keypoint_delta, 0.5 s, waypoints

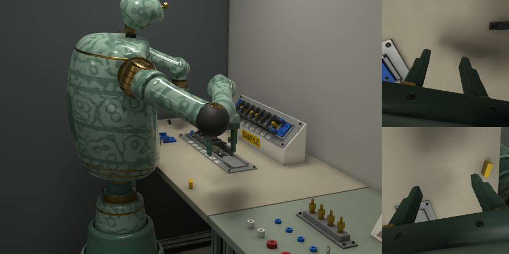R 100 594 1775, 1 100 1, -93 1 -38, 76. L -55 651 2472, -2 100 -1, 13 2 99, 45. Base. Camera 727, 0 28 96, 100 0 0

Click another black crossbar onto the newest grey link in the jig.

R500500500500500500500500500 L453512605483500500519501500 B500500500
